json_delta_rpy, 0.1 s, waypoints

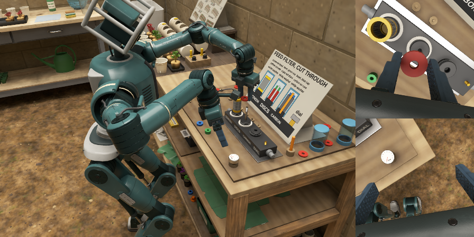R 405 -267 238, 34 0 -94, 1 -100 0, 110. L 537 55 193, 12 13 -98, 69 -72 -1, 37. Base. Camera 306 -1074 834, -5 83 -55, 100 3 -4

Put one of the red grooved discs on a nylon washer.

{"right": {"position": {"x": 0.5, "y": 0.5, "z": -0.3}, "rotation": {"roll": 0.3, "pitch": -0.8, "yaw": -0.1}}, "left": {"position": {"x": 10.4, "y": -11.5, "z": -15.0}, "rotation": {"roll": -0.1, "pitch": -0.7, "yaw": -0.4}, "grip": 0.26}}
